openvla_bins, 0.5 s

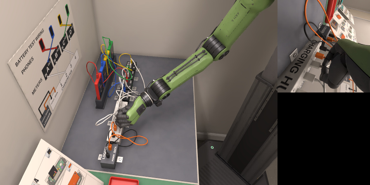R -98 106 939, -91 17 37, -13 73 -67, 0, tips 16 39 106, 19 53 109, 6 44 64, -10 42 57. Base. Camera 824, 0 -69 -73

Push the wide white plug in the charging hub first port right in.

128 130 134 129 127 128 0 128 128 128 128 127 128 128 128 128 128 129 127 128 128 128
